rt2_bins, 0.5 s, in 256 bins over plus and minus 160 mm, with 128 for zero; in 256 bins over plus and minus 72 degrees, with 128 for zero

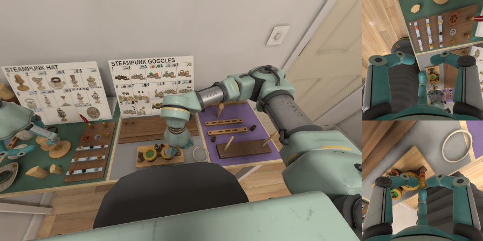R 347 -30 883, 0 0 -100, -93 -37 0, 19, tips 0 -18 132, 15 9 132, -15 9 133. L 345 374 1034, 0 0 -100, 96 29 0, 36, tips 0 26 132, 23 -13 132, -23 -13 133. Base. Head -8 52. Camera 100 -8 1389, 61 -9 -79, -14 -99 0

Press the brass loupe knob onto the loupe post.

0 128 120 188 128 128 128 219 128 128 129 128 128 128 128 128 128 128 128 128 128 128 128 191 128 128 128 128 128 128 128 128 128 128 128 128 128 128
